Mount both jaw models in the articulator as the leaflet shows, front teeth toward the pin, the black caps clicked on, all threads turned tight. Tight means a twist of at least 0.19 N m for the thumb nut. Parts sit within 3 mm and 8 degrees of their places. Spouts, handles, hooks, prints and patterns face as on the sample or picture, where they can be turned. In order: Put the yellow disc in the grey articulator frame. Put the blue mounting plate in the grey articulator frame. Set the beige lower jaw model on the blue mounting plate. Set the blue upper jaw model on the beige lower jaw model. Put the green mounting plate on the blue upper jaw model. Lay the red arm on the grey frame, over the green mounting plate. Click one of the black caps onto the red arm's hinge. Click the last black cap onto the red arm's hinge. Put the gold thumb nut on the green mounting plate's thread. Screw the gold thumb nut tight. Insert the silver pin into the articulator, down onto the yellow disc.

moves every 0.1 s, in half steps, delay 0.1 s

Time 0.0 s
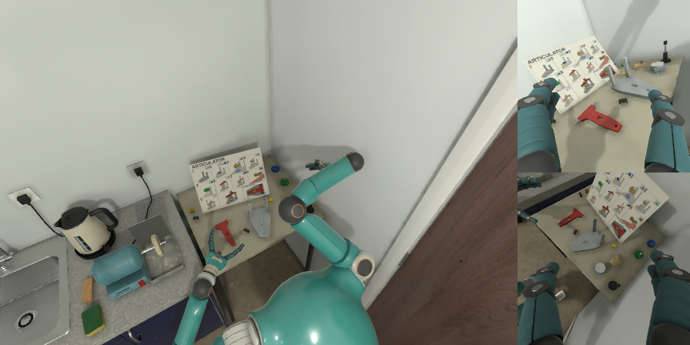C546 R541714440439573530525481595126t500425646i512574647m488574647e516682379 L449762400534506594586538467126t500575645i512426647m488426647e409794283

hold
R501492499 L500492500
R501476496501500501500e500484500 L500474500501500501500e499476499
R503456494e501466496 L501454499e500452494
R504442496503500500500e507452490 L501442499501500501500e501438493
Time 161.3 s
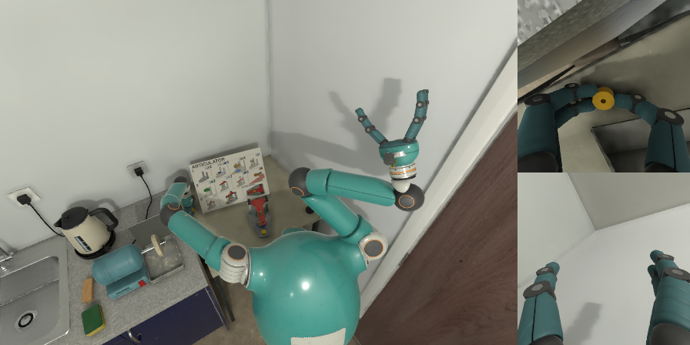C546 R572591386478423560567444452126t500425646i512574647m488574647e525660390 L390799468500600500503500600019t500520629i512484631m488483630e401713399

Li500507496
Lt500489496i500509496m500510496
hold
L500496500t500489495i500509495
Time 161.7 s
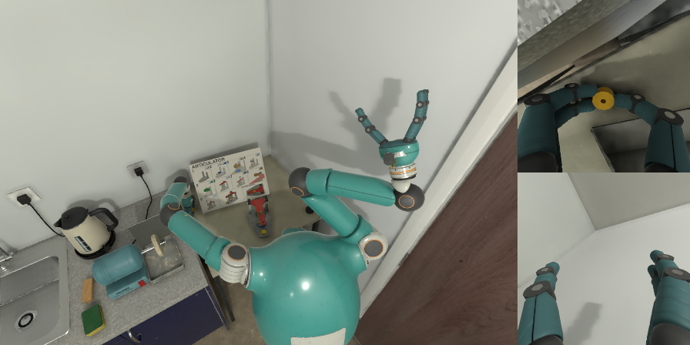C546 R572591386478423560567444452126t500425646i512574647m488574647e525660390 L390799468500600500503500600018t500519629i512484631m488483631e401713399

L500490500i500510495m500511495
L500476500t500489494i500510494
L501458499
L501444499i500511494m500512494
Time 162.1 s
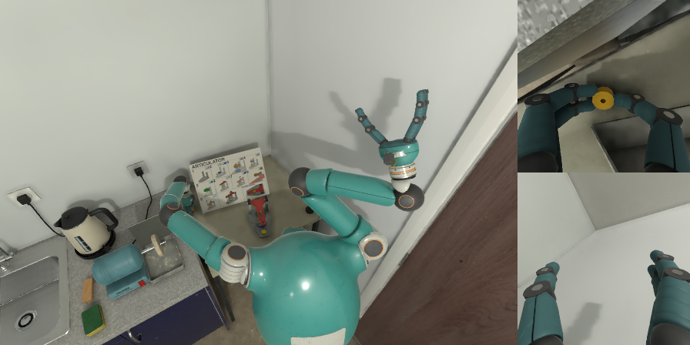C546 R572591386478423560567444452126t500425646i512574647m488574647e525660390 L390796468500600500503500600018t500519629i512484631m488483631e400710398

L500432500t500487493i500512493m500513493
L500426500
L500424500
L500424500
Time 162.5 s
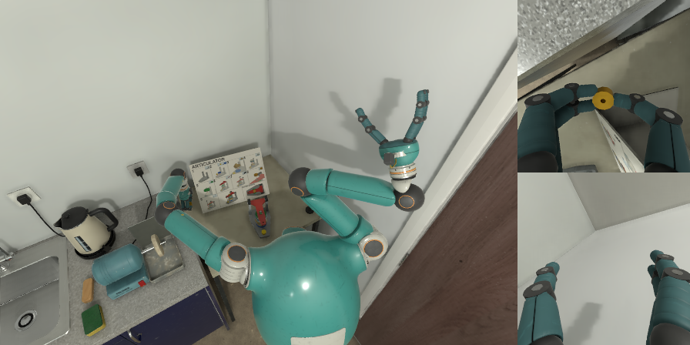C546 R572591386478423560567444452126t500425646i512574647m488574647e525660390 L390781468500600500503500600018t500519629i512484631m488483631e399703395

L500424500
L506428497
L514434494500498500500
L529446489500492500500
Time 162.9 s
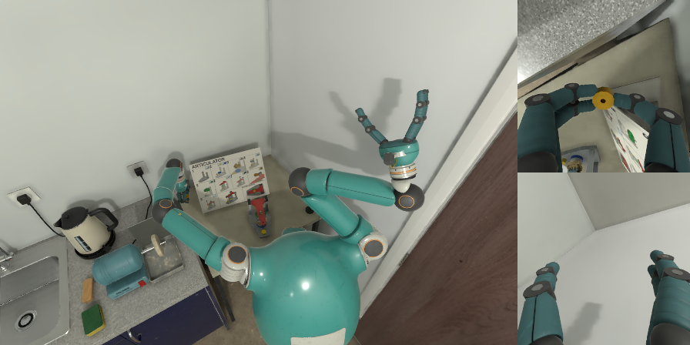C546 R572591386478423560567444452126t500425646i512574647m488574647e525660390 L390767468500600500503500600018t500519629i512484631m488483631e399698394

L549462480500484500500
L573482472500476500500e493470472
L592496466500470500500
L605504464500468500500
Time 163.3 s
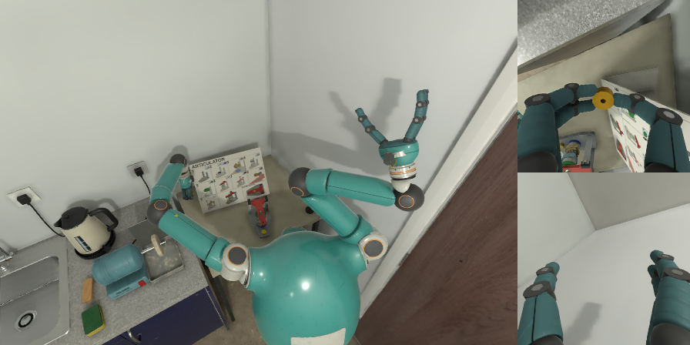C546 R572591386478423560567444452126t500425646i512574647m488574647e525660390 L403759463500600501489499599018t500519629i512484631m488483631e397691387

L609506462500466500500
L609508465499466499500
L612508468499466499500
L612508471499464499500e519484523
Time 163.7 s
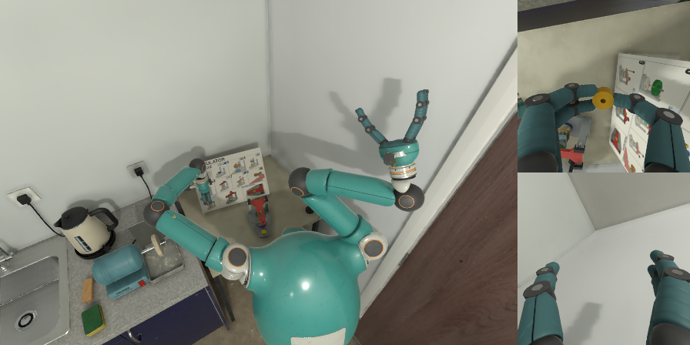C546 R572591386478423560567444452126t500425646i512574647m488574647e525660390 L426760455499600500466499594018t500519629i512484631m488483631e398689387

L612508474501464499500e526480530
L614508475501466499500
L614508478499466499500
L614510481499464499500
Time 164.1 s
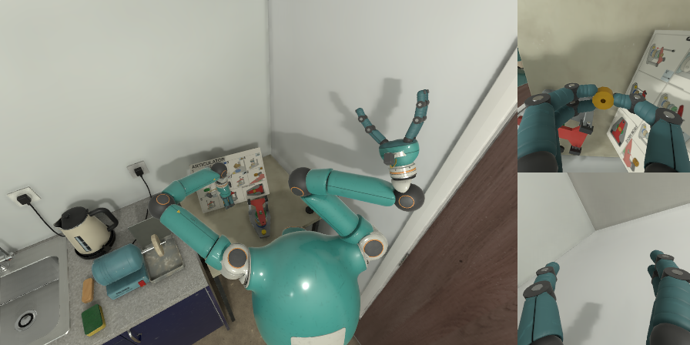C546 R572591386478423560567444452126t500425646i512574647m488574647e525660390 L451762449499600501443499582018t500519629i512484631m488483631e405685395

L614508484499464499500
L613508485501466499500e560486556
L607510488501468499500e567484554
L592512490500472500500
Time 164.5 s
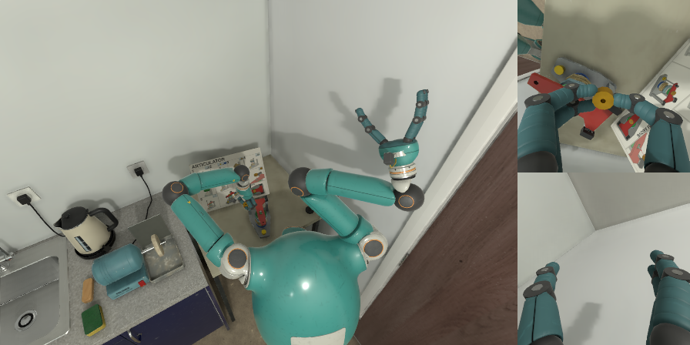C546 R572591387478423560567444452126t500425646i512574647m488574647e525660390 L472764446499600500426499568018t500519629i512484631m488483631e414683404

L570514492499478499500
L547514494500486497500
L524512498501492499500
L508508500
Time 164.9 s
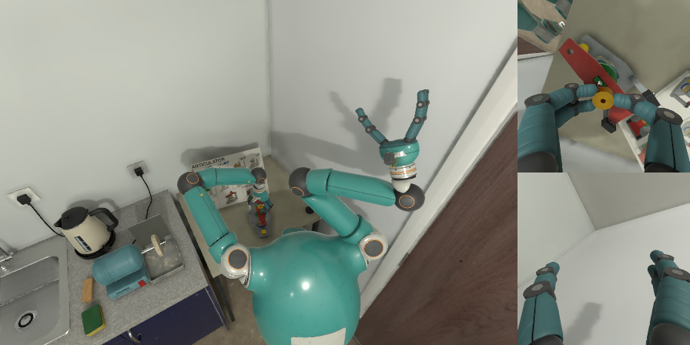C546 R572591386478423560567444452126t500425646i512574647m488574647e525660390 L488767444500600500416499555018t500519629i512484631m488483631e425682412

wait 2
L500500500
hold
L499500499
L497500494499500499500
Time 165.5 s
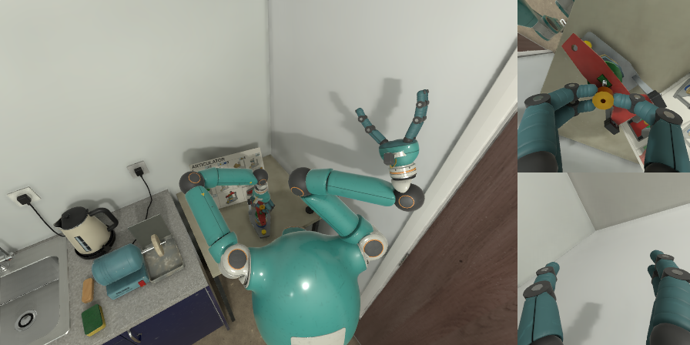C546 R572591386478423560567444452126t500425646i512574647m488574647e525660390 L489768444500600501416499554018t500519629i512484631m488483631e426682413

L496500493t500487494i500513492m500514492
L494498492
L493498490
L493498490
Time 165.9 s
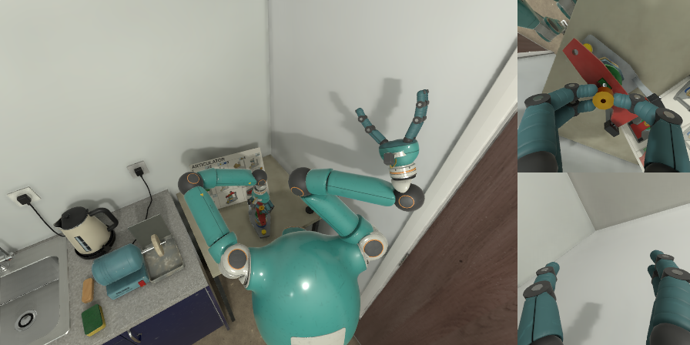C546 R572591386478423560567444452126t500425646i512574647m488574647e525660390 L488768442500600500416500554018t500519630i512484631m488483631e424682412

L494502495
L497506497
L499510499
L500510500
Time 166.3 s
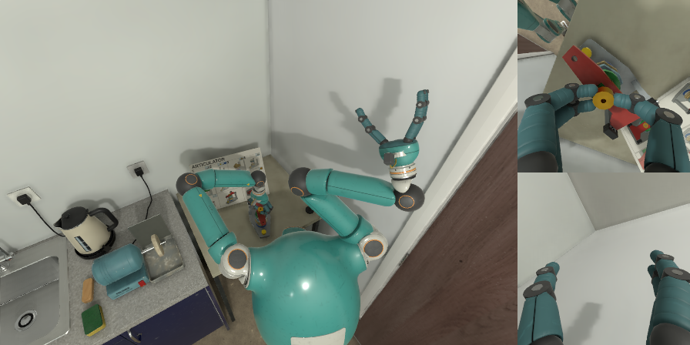C546 R572591386478423560567444452126t500425646i512574647m488574647e525660390 L487768441500600500416500554018t500519630i512484631m488483631e423683412

L500510500
L500512500
L500512500
L500510500
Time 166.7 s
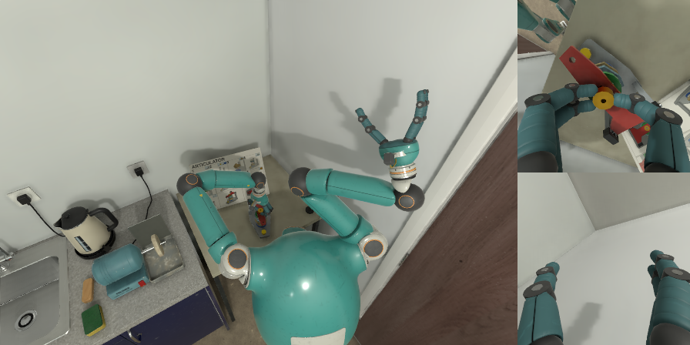C546 R572591386478423560567444452126t500425646i512574647m488574647e525660390 L487771441500600500416500554018t500519630i512485631m488483631e423684412

L500500500
hold
L500500500
hold
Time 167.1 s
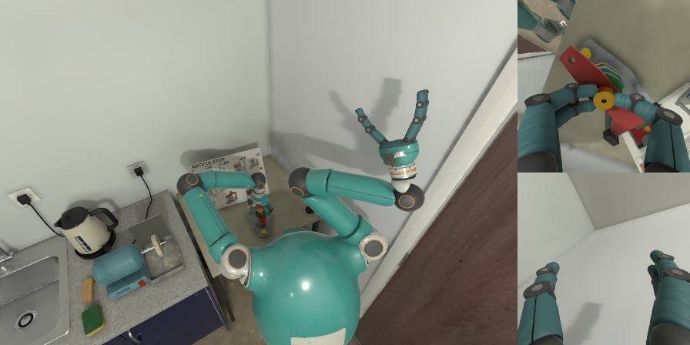C546 R572591387478423560567444452126t500425646i512574647m488574647e525660390 L487771441500600500416500554018t500519630i512485630m488483630e423684412

hold
hold
L500500500499512501500t500485493i500513492m500514492
L500502500499546501500
L500502500500578500500t500485492
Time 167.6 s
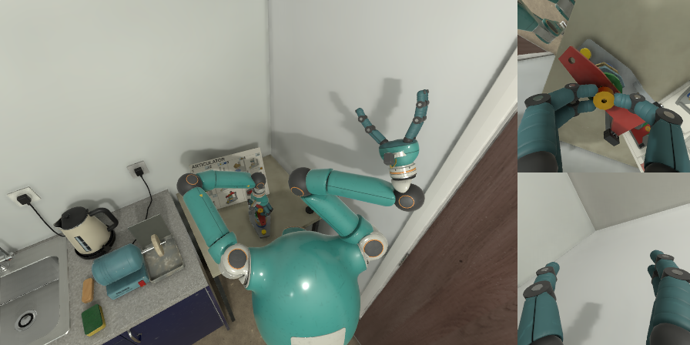C546 R572591386478423560567444452126t500425646i512574647m488574647e525660390 L487771441500600500420500560018t500519630i512485631m488483630e423684413

L500502500500590500500
L500504500500590500500
L500502500500590500500
L500502500500590500500
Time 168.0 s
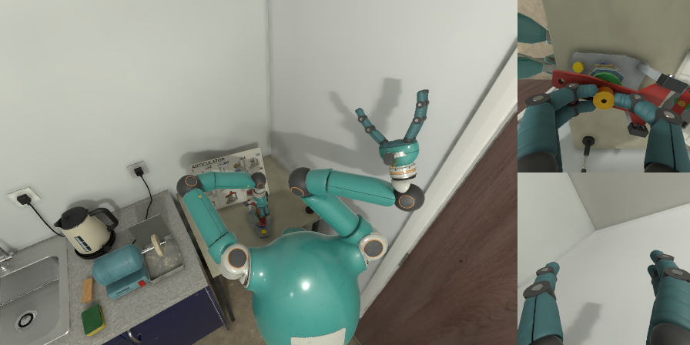C546 R572591386478423560567444452126t500425646i512574647m488574647e525660390 L487771441500600500472500596018t500519630i512485630m488483630e422688413

L499502501500590500500
L499502501500590500500
L500502500500590500500
L500502500500590500500
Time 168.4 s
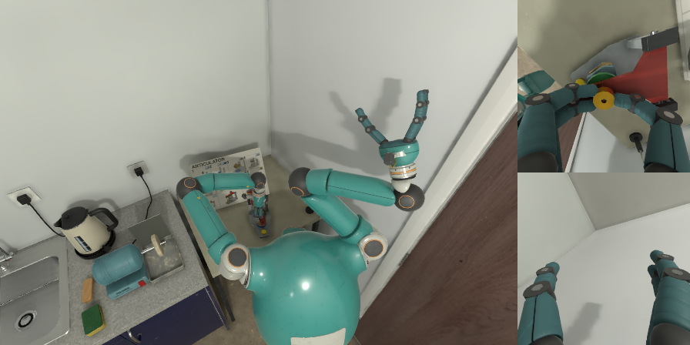C546 R572591386478423560567444452126t500425646i512574647m488574647e525660390 L487771441500600499537501593018t500519630i512485630m488483630e420691414

L500504500500590500500
L500504500501590499500
L500502500501590499500
L500502500500590500500
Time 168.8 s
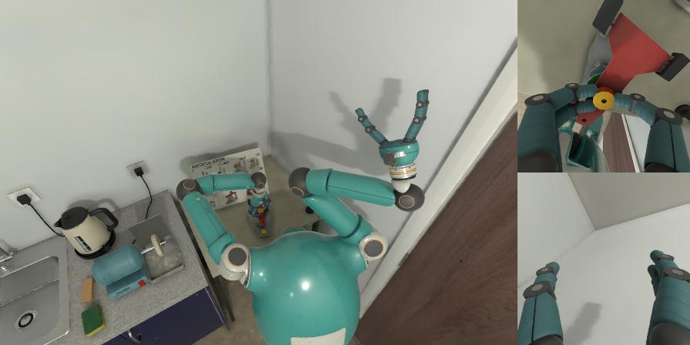C546 R572591386478423560567444452126t500425646i512574647m488574647e525660390 L487771441500600499582500557018t500519630i512485630m488483630e420693414

L500504500500590500500
L500504500500592500500
L500504500500592500500
L500506500500590500500
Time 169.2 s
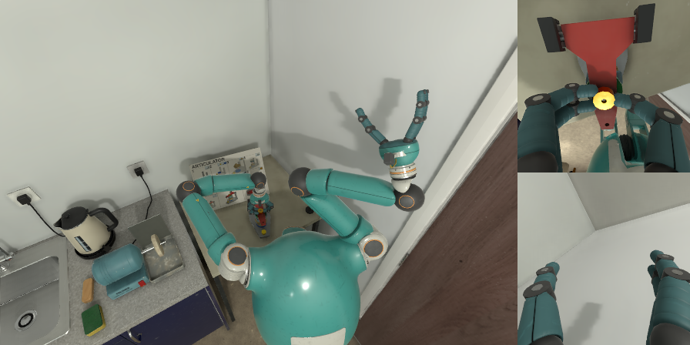C546 R572591386478423560567444452126t500425646i512574647m488574647e525660390 L487771441500600500599500486018t500519630i512485630m488483630e419697414

L499506499499590499500
L499506499499590499500
L499506499499590499500
L499506499500590500500
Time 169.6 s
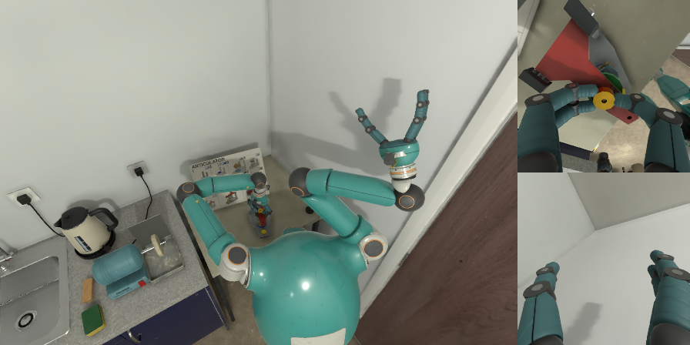C546 R572591386478423560567444452126t500425646i512574647m488574647e525660390 L487771441500600500569500428018t500519630i512485630m488483630e418699414

L499508499500590500500
L499508499499590499500
L499506499499590499500
L499508499500590500500
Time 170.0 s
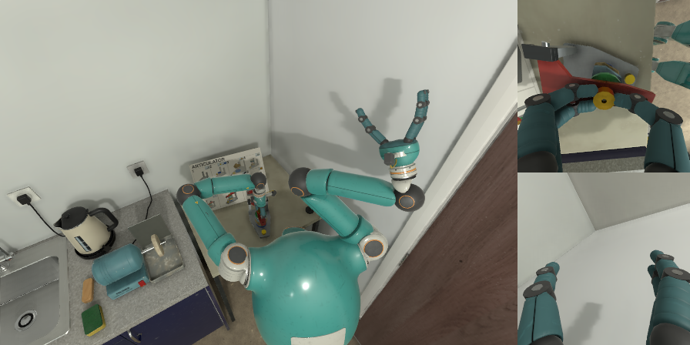C546 R572591386478423560567444452126t500425646i512574647m488574647e525660390 L487771441500600500510500401018t500519630i512485630m488483630e417702415

L499508499499590501500
L499508499499590501500
L499508499497590500500
L499508499497590500500
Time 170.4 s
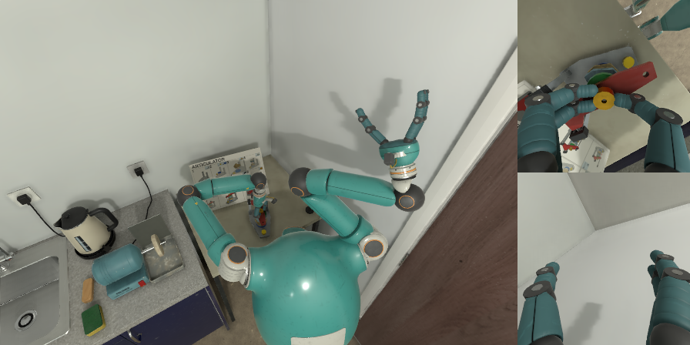C546 R572591386478423560567444452126t500425646i512574647m488574647e525660390 L487771441500600500454500411018t500519630i512485630m488483630e417703415

L497508500499582501500
L497508500500550500500
L497508500499518499500
hold
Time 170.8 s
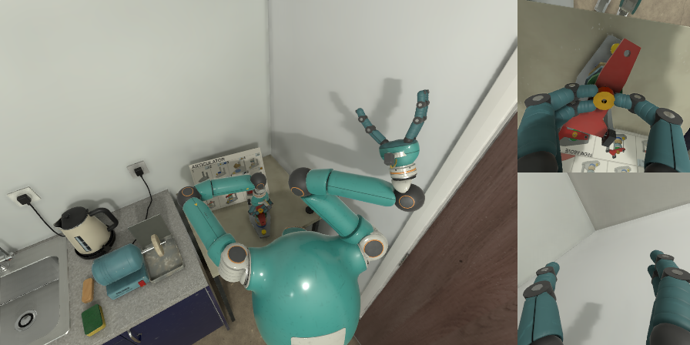C546 R572591386478423560567444452126t500425646i512574647m488574647e525660390 L487771441500600501414500448018t500519630i512485630m488483630e417705415

hold
L497504500t500489495i500510495m500510495
L499500499499492501500t500497499i500503499m500503499
L500492500499452501500t500501500i500499500m500499500
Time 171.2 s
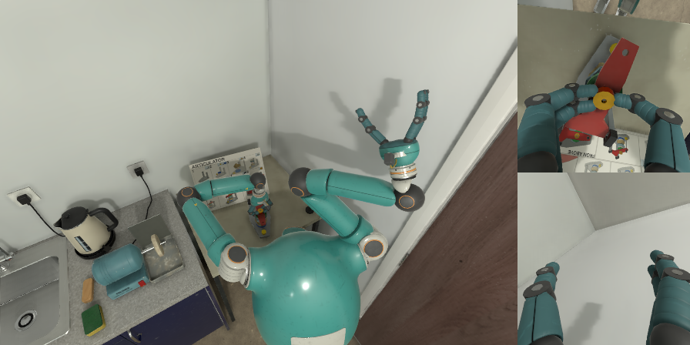C546 R572591386478423560567444452126t500425646i512574647m488574647e525660390 L487771441501600500414501449018t500519630i512485630m488483630e417705415

L501486499499412501500t500503500i500498500m500498500e504480498
L503486500500392500500t500504500i500496500m500497500e504478498
L500494500500388500500t500505500i500494500m500495500e501484499
L499502499500386500500t500503500i500494500
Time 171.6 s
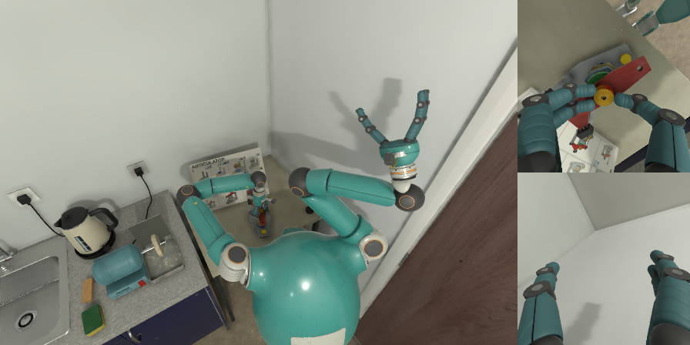C546 R572591386478423560567444452126t500425646i512574647m488574647e525660390 L487769441500600499470500405026t500524630i512481631m488480631e417702414

L499500501500386500500
L501498501500388500500m500498500
L500500500500388500500e504488498
L500500500500388500500
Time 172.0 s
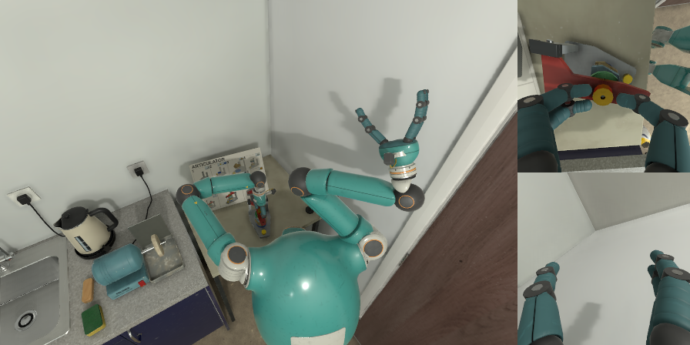C546 R572591386478423560567444452126t500425646i512574647m488574647e525660390 L487769441500600500550500414031t500525630i512477631m488477631e417700414

L500500500500386500500
L500502500500386500500
L500500500500388500500t500499499e504486498
L500500500500388500500
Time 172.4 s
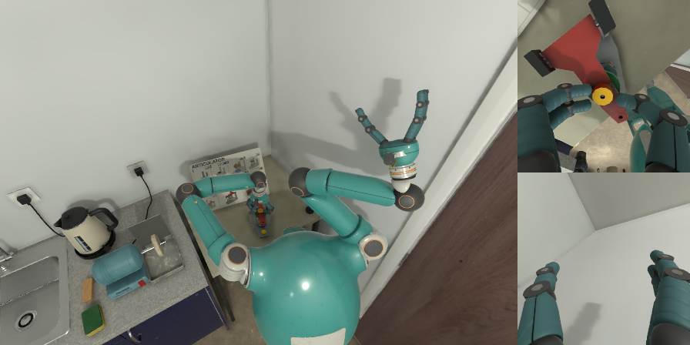C546 R572591386478423560567444452126t500425646i512574647m488574647e525660390 L487769441500600500595500469031t500525630i512477631m488477631e418699414

L500500500500388500500
L500502500499388501500
L500500500500386500500e506486500
L500500500500386500500
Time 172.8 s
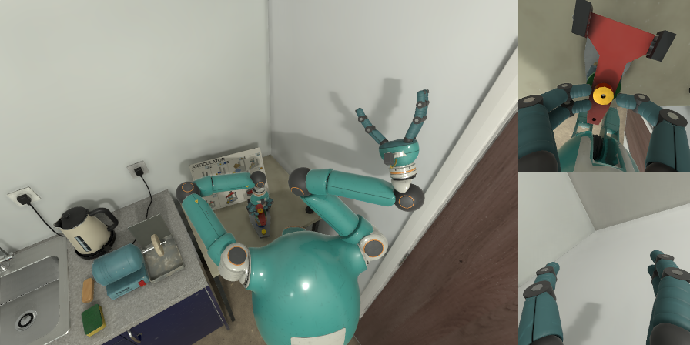C546 R572591386478423560567444452126t500425646i512574647m488574647e525660390 L487769441500600500581500558031t500525629i512477631m488476631e419696414

L500500500500388500500
L500500500500388500500
L501500499500388500500e504484498
L500502500500388500500
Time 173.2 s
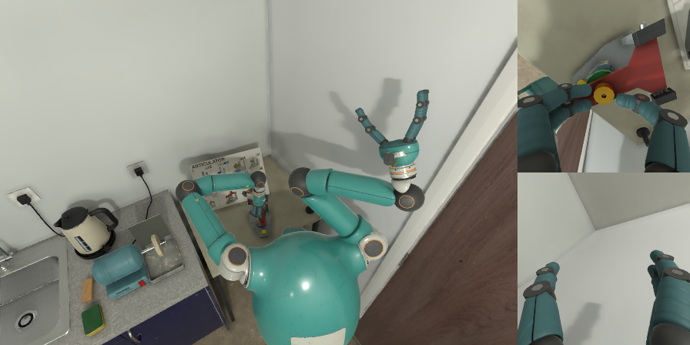C546 R572591386478423560567444452126t500425646i512574647m488574647e525660390 L487769441500600500523500597031t500525629i512477631m488476631e419694414

L500500500500386500500
L500500500500386500500
L500500500500388500500e507484498
L500500500500388500500
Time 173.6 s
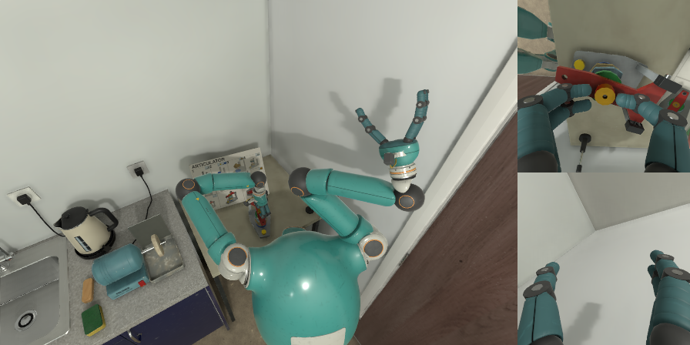C546 R572591386478423560567444452126t500425646i512574647m488574647e525660390 L487769441500600500443500582031t500525629i512477631m488476631e420692413

L500500500500388500500t500496500i500504500m500504500
L500500500500388500500t500495500i500505500m500505500
L500500500500394500500i500505500m500505500e507484498
L500500500499432499500t500497500i500505500m500505500
